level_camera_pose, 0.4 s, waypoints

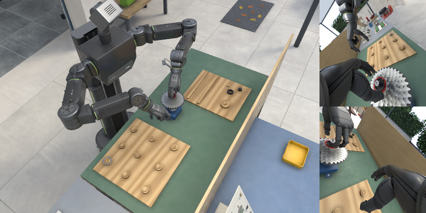R -47 1049 768, 0 100 0, 100 0 -4, 63, tips 12 1 104, 20 77 105, 5 77 105, -8 34 55, -18 33 50. L 22 1073 958, 0 100 -3, 23 3 97, 49, tips 13 -9 105, 20 -70 106, 5 -70 105, -9 -34 55, -18 -33 50. Base. Camera 1259, -3 78 63, 100 4 0
R488762442500600500600500496063t500500500i500500500m500500500r500500500l500500500 L506768489500600497523503597049t500500500i500500500m500500500r500500500l500500500 B500500500

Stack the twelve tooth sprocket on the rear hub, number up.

R475770436500600500599500483059t500502500i500498500m500499500r500500501l500500501 L513761496501600498519502598049i500499500
